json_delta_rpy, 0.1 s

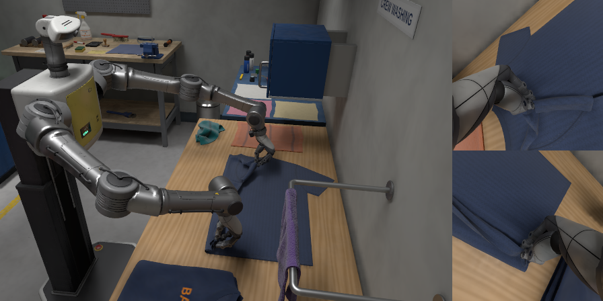R 663 -247 842, -51 2 -86, 86 -4 -51, 0, tips 17 42 135, 27 55 136, 7 56 135, -11 51 132. L 788 240 866, -37 2 -93, -93 3 37, 0, tips 17 -40 135, 25 -53 135, 8 -53 136, -11 -51 132. Base. Camera 774 -1153 1749, -9 86 -51, 99 10 1

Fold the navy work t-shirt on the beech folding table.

{"left": {"position": {"x": 0.6, "y": -0.1, "z": -1.8}, "rotation": {"roll": -0.1, "pitch": -0.5, "yaw": -0.3}}}
